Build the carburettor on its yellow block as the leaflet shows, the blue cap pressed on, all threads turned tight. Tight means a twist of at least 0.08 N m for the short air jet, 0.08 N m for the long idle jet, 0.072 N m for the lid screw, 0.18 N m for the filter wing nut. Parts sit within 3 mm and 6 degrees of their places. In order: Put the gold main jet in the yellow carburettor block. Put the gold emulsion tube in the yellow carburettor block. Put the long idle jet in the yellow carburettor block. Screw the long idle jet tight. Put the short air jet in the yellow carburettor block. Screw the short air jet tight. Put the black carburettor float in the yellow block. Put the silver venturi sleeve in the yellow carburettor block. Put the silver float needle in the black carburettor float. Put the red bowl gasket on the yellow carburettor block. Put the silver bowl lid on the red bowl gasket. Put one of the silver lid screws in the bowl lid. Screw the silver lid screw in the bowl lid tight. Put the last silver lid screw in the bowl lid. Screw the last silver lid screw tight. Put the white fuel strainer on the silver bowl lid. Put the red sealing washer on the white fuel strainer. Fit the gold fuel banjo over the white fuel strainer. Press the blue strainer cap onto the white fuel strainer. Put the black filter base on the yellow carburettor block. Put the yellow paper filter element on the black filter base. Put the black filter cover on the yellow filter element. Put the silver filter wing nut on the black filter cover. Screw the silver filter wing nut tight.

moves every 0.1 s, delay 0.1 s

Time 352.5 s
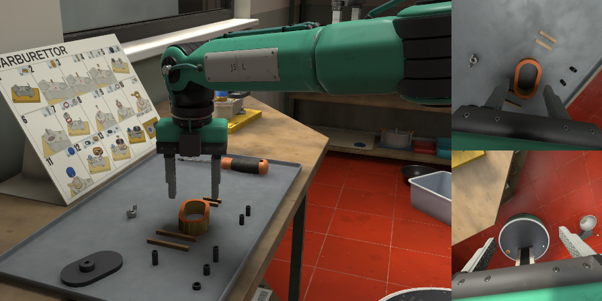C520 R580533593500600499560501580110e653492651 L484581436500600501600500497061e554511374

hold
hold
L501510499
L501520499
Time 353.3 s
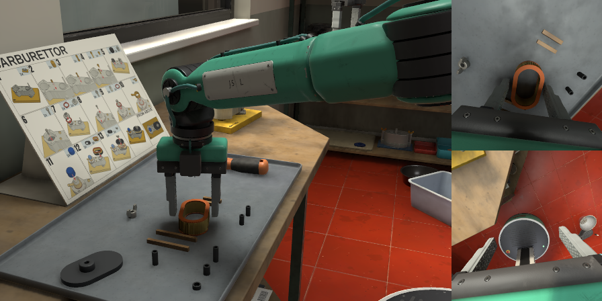C520 R580533593500600499560501580110e653492651 L484590436500600501600500497061e552511376

hold
hold
L501499500500499501460
L502499500500499501460
L502498500500500500460
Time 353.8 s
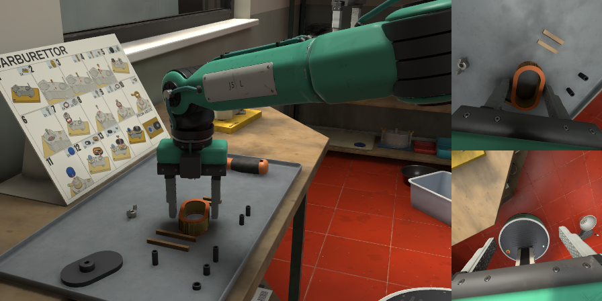C520 R580533593500600499560501580110e653492651 L484590436499600501600501497049e553511375

L501498500500500500490
L501498501500500500490
L501499501500500500490
hold
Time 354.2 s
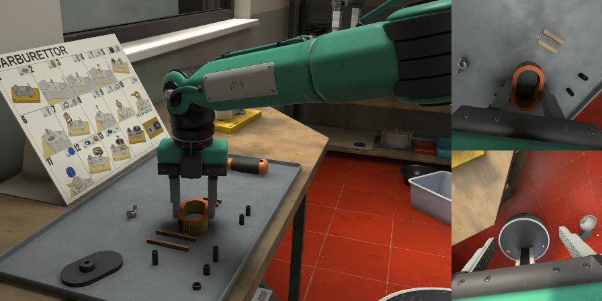C520 R580533593500600499560501580110e653492651 L484590436499600501600501497048e553511375

hold
hold
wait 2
L501493500
L501487500
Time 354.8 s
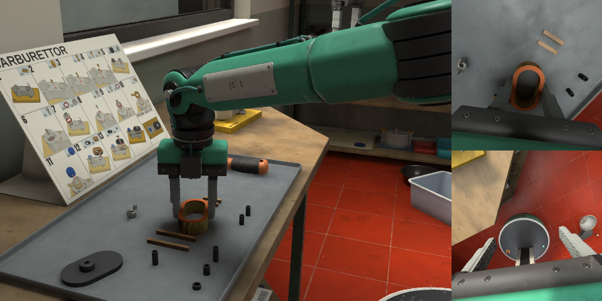C520 R580533593500600499560501580110e653492651 L484589436499600501600501497048e553511375

L502479500
L502473502
L503471514500502500500
L504471527500503500500
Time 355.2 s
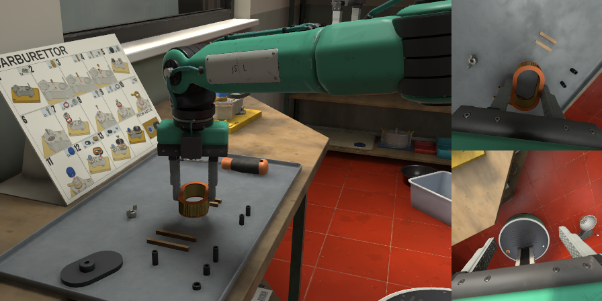C520 R580533593500600500560501580110e653492651 L485579438499600501600501496048e553511375

L505477540499504500500
L507484549500504500500
L508488552500504500500
L509489552500504500500e470495527
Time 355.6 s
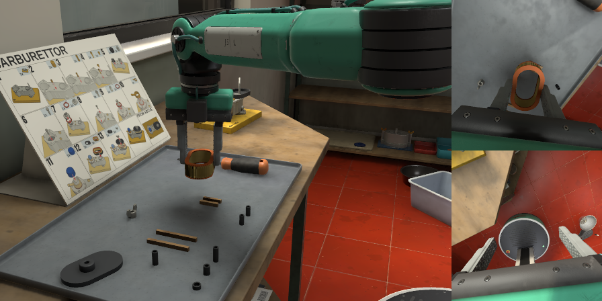C520 R580533594500600499560501580110e653492651 L487571458499600500600501490048e543510383

Re500498500 L509489553500504500500e470492530
L509489553501504500500
L507488552501504500500
L508489552500504500500
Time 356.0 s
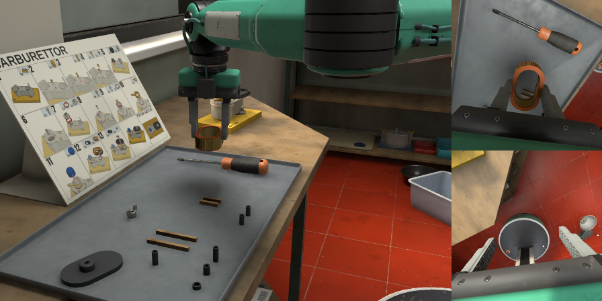C520 R580533594500600500560501580110e653491651 L490567481499600501599501484048e531507396

L508490552500504500500
L508489552500504500500e475492541
L508489552501504500500e477492543
L508489553501504500500e479492545
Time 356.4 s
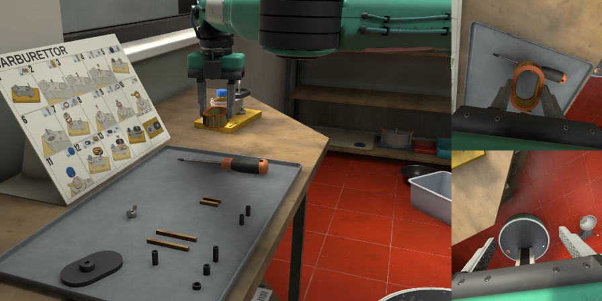C520 R580533594500600500560501580110e653491651 L493562504500600500598500478048e519504414

L509489552500504500500e481492548
L508489552500504501500e484492548
L508489552501504501500
L508489553501504500500
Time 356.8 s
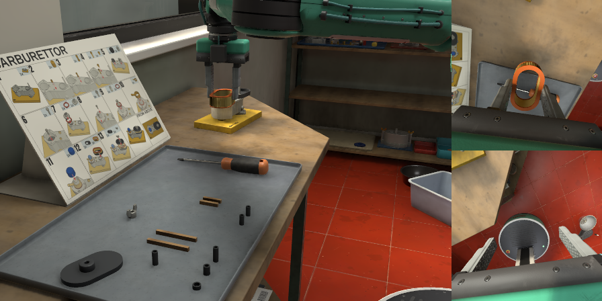C520 R580533594500600500560501580110e653491651 L497558528500600501596501472048e512501435

L508490552500504500500
L508491552500504500500
L509492552501504500500e498494551
L509493552501504501500
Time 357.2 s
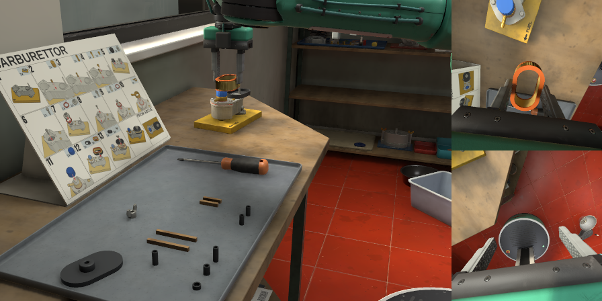C520 R580533594500600499560501580110e653491651 L500555551501600501594500466048e510499458

L508494552501504501500
L508496553500504500500
L508498553500504500500
L508499552501504501500e513501555
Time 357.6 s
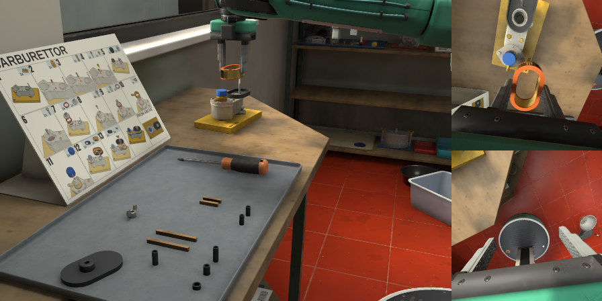C520 R580533594500600499560501580110e653491651 L503553575501600500592499461048e513499481

L508500552501504501500e517501554
L508502551501504501500e521504555
L507513545501504501500e522509549
L505523535501503501500
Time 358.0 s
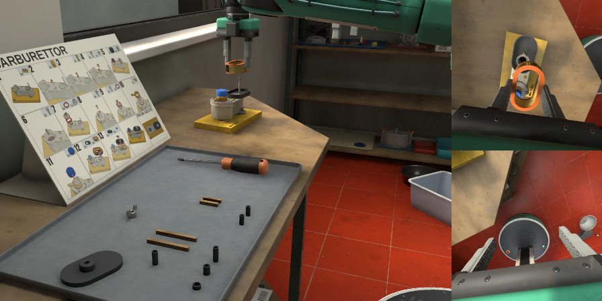C520 R581533594500600499560501580110e653491651 L507556597500600500589500455048e521500504

L502527518
L500526504501501500500
L499517498
L500508497
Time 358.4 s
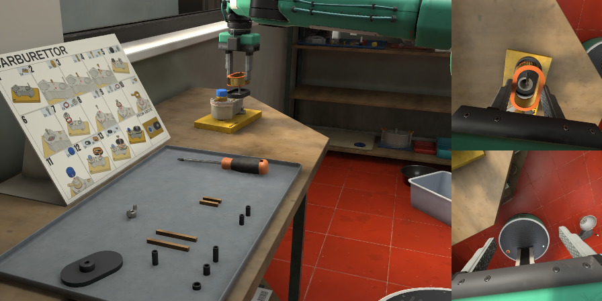C520 R580533594499600499560501580110e653491651 L507567602500600501588500453048e524506509

L500503498
hold
L501501499
hold
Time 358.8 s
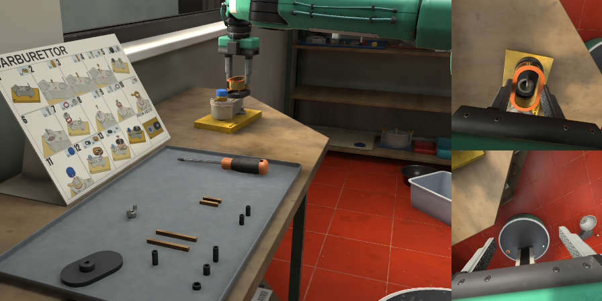C520 R580533594499600499560501580110e653491651 L507568602500600501588500453048e523507509

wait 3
L500499498
L500499497
L500499497
hold
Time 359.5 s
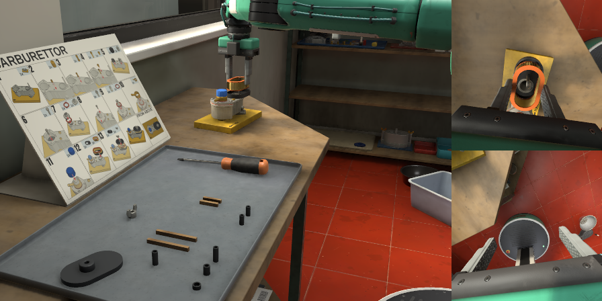C520 R580533594499600499560501580110e653491651 L507568602500600501588500453048e523507509

hold
L501500499
L501501499
L501503500500501501500
L501504500
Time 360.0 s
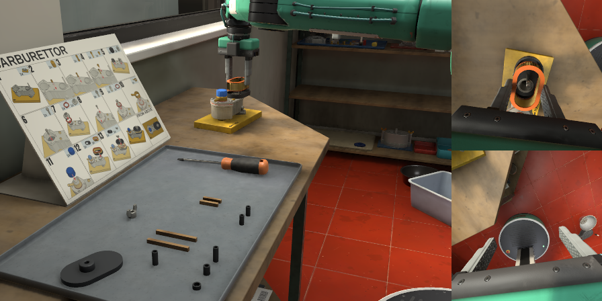C520 R580533594499600499560501580110e653491651 L507569602500600501588500453048e523508509

L501504499500500500500
L501503498
L501503499
L500503499
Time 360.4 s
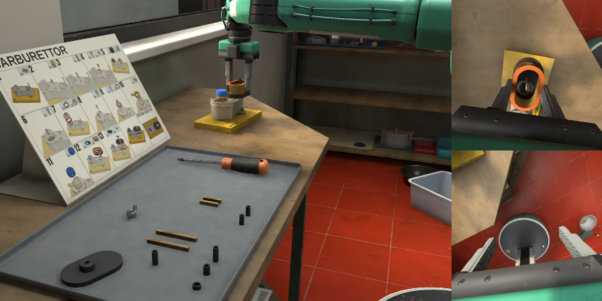C520 R580533594499600499560501580110e653491651 L507571602500600501588501453048e523509509

L500505499
L500506499
L500499499500500500500
L500499499
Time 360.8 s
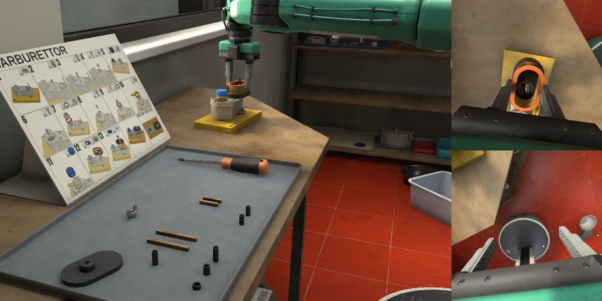C520 R581533594499600499560501580110e653491651 L507571602499600500588501453048e524509510

hold
hold
hold
hold
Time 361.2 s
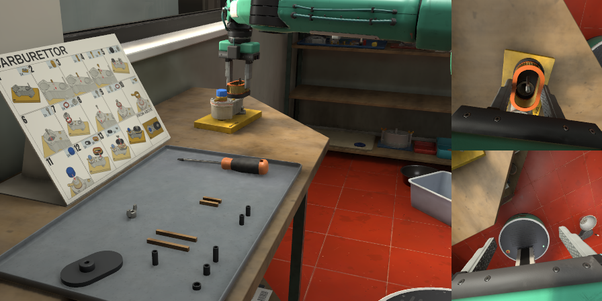C520 R580533594499600499560501580110e653491651 L507571602499600500588501453048e524509510

L501498498501500500500
L501497498
L500496499
hold
